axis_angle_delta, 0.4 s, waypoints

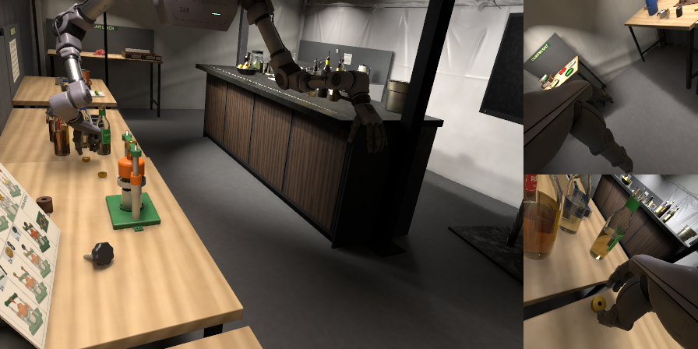R -10 -407 48, 0 0 -100, -64 77 0, 42, tips 15 18 124, 23 75 125, 5 76 125, -11 40 66, -27 38 59. L 592 424 232, 0 0 -100, -100 0 0, 96, tips 15 12 123, 26 -105 124, 5 -106 125, -16 -106 122, -40 -102 103. Base. Camera 1541 -477 548, -82 46 -35, 45 89 11

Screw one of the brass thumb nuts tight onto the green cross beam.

right position: 0.1 -0.4 -3.2; rotation: -0.36 -0.93 -0.01 0.7; gripper: 4.4; thumb: 0.0 0.0 0.0; index: 0.0 0.0 -0.1; middle: 0.0 0.0 0.0; ring: 0.0 0.0 0.0; little: 0.0 0.0 -0.1
left position: 0.0 0.0 0.0
base: 0.0 0.0 0.0
